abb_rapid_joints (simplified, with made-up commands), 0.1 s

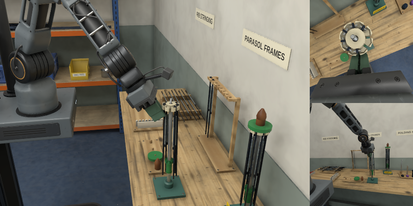R joints 43 17 118 50 18 111, 448 -296 265, 54 -17 -82, -30 -95 0, 2. Torso joints 523. Camera 296 -1070 654, 17 90 -41, 98 -18 0
MoveAbsJ [42.7,17.4,118.3,49.6,18.4,110.6], v10, fine, tool0;
g_MoveTo 1.9;
Set_torso [523.3];

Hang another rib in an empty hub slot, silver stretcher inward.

MoveAbsJ [40.5,16.7,119.5,42.6,13.6,124.4], v300, fine, tool0;
g_MoveTo 0.0;
